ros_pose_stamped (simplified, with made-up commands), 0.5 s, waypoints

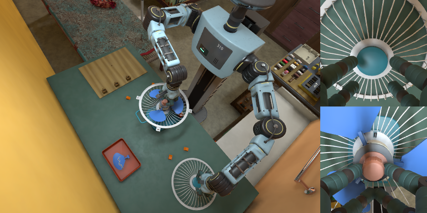R 438 59 246, 0 0 -100, 1 -100 0, 20, tips 18 -18 130, 19 18 130, -19 6 131, -19 -4 131. L 533 493 103, 0 0 -100, 72 70 0, 38, tips 19 27 131, 19 -27 131, -19 -27 131, -19 27 131. Base. Camera 776 299 971, -34 -28 -89, -79 60 11
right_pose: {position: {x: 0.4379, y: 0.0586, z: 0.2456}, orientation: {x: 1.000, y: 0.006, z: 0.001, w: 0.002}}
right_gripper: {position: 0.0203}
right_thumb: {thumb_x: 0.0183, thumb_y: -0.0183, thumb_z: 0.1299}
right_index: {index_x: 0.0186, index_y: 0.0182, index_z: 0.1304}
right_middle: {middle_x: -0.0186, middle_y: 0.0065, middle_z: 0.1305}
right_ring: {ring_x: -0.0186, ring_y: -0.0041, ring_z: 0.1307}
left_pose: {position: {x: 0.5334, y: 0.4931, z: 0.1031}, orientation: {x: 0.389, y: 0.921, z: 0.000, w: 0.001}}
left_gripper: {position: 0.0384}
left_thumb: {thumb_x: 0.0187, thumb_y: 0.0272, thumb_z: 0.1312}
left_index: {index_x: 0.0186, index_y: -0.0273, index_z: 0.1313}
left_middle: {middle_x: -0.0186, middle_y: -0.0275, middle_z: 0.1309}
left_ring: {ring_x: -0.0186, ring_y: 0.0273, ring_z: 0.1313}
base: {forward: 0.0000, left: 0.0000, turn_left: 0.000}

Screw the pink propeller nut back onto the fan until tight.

right_pose: {position: {x: 0.4380, y: 0.0581, z: 0.2462}, orientation: {x: 1.000, y: 0.008, z: 0.001, w: 0.002}}
right_gripper: {position: 0.0399}
right_thumb: {thumb_x: 0.0183, thumb_y: -0.0292, thumb_z: 0.1301}
right_index: {index_x: 0.0186, index_y: 0.0259, index_z: 0.1305}
right_middle: {middle_x: -0.0186, middle_y: 0.0236, middle_z: 0.1308}
right_ring: {ring_x: -0.0186, ring_y: -0.0238, ring_z: 0.1311}
left_pose: {position: {x: 0.5333, y: 0.4929, z: 0.1033}, orientation: {x: 0.389, y: 0.921, z: 0.000, w: 0.001}}
left_thumb: {thumb_x: 0.0188, thumb_y: 0.0276, thumb_z: 0.1315}
left_index: {index_x: 0.0186, index_y: -0.0276, index_z: 0.1316}
left_middle: {middle_x: -0.0186, middle_y: -0.0281, middle_z: 0.1313}
left_ring: {ring_x: -0.0186, ring_y: 0.0281, ring_z: 0.1313}
base: {forward: -0.0001, left: 0.0001, turn_left: 0.000}
